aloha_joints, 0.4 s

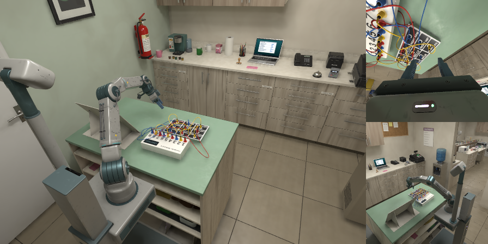R joints -40 43 -32 74 -5 57 70, 691 150 212, 30 -35 -89, 76 65 0, 56. Torso joints 571. Base. Camera -372 -651 996, 70 42 -58, 47 -88 -6
[-0.706, 0.747, -0.556, 1.283, -0.090, 0.995, 1.224, 0.51, 0.571, 0.000, 0.000, 0.000]

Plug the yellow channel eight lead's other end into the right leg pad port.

[-0.707, 0.584, -0.501, 1.281, -0.012, 1.213, 1.171, 0.55, 0.571, 0.000, 0.000, 0.000]
